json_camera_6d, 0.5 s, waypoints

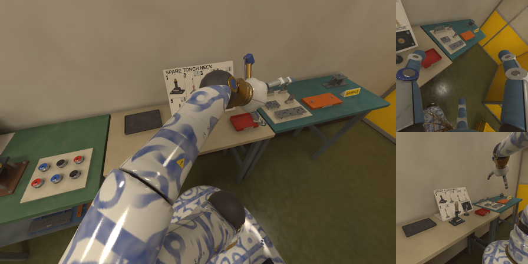R 210 -109 479, 68 -10 73, 64 56 -52, 142, tips 0 -82 147, 71 41 147, -71 41 147. Base. Camera 677, 0 -65 -76
{"arm": {"position": [0.210, -0.109, 0.479], "rotation": [0.349, -0.824, -0.446, 0.644, 0.557, -0.524], "gripper": 0.142, "thumb": [0.000, -0.082, 0.147], "index": [0.071, 0.041, 0.147], "middle": [-0.071, 0.041, 0.147]}, "base": [0.000, 0.000, 0.000]}

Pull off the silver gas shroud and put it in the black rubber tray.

{"arm": {"position": [0.210, -0.109, 0.479], "rotation": [0.349, -0.824, -0.446, 0.644, 0.557, -0.524], "gripper": 0.142, "thumb": [0.000, -0.082, 0.147], "index": [0.071, 0.041, 0.147], "middle": [-0.071, 0.041, 0.147]}, "base": [0.023, 0.017, 0.000]}
